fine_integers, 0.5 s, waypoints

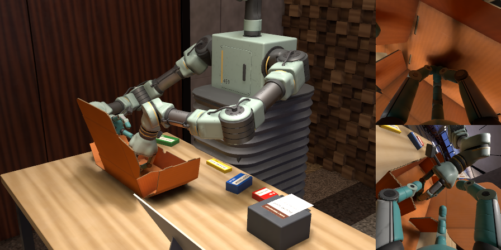R 504 -96 107, -2 99 -12, 86 8 50, 73, tips 0 -46 147, 42 24 147, -28 28 146. L 517 -28 16, 14 -35 -93, -81 50 -32, 0, tips 0 1 145, 4 -7 147, -6 -6 145. Base. Camera 1166 1147 657, -56 -76 -34, -80 60 -1
50376,-9588,10733,-9535,-17032,-14902,7326,0,-4563,14650,4172,2431,14684,-2801,2850,14565,51696,-2808,1629,14329,-26878,5972,0,0,140,14452,440,-674,14727,-559,-626,14545,0,0,0

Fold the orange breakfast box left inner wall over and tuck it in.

50219,-9518,9020,-10170,-16827,-14087,7600,0,-4395,14646,3745,2147,14685,-4658,2134,14679,51675,-2844,804,14316,-26843,5836,4102,0,-2245,12710,-2911,1627,11395,2544,1425,11710,-7,3,4
